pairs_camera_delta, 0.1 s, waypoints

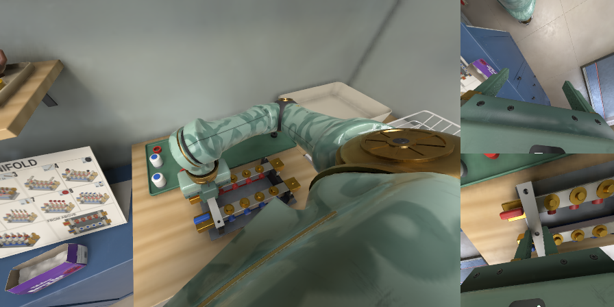R -57 118 436, 1 64 77, 92 -30 24, 22. L -446 394 44, -1 64 76, -31 73 -61, 110. Base. Head -42 50. Camera 1410, 0 -64 -77

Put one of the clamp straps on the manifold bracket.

R: position x=+0 y=+13 z=+15 rotation rx=+0.0 ry=+0.0 rz=+0.1 grip=-2 | L: position x=+0 y=+0 z=-1 rotation rx=+0.3 ry=+0.4 rz=+0.5 | base forward=+0 left=+0 turn_left=+0.0 | head pan=+0.7 tilt=-0.3
